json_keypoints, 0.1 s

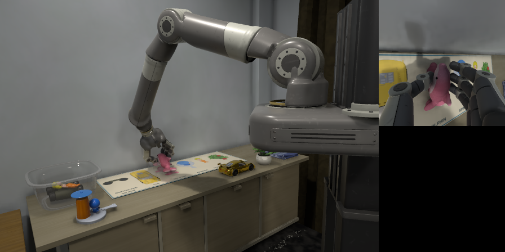R 618 -392 67, -4 -60 -80, -63 -61 48, 33, tips 0 -29 176, 30 26 178, 0 27 178, -30 27 178. Base. Camera 118 734 421, 29 -94 -17, -96 -29 -4
{"arm": {"points": [622.4, -320.1, 163.3, 634.3, -375.7, 54.4, 601.0, -407.7, 79.9], "thumb": [0.0, -28.7, 176.1], "index": [30.3, 25.8, 177.9], "middle": [0.0, 27.3, 178.5], "ring": [-30.3, 26.7, 178.0]}, "base": [0.0, 0.0, 0.000]}

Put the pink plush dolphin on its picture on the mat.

{"arm": {"points": [623.1, -320.5, 163.7, 633.5, -376.9, 55.5, 602.5, -406.9, 79.3], "thumb": [0.0, -27.1, 175.7], "index": [30.3, 25.9, 177.9], "middle": [0.0, 25.9, 178.2], "ring": [-30.3, 24.6, 177.3]}}
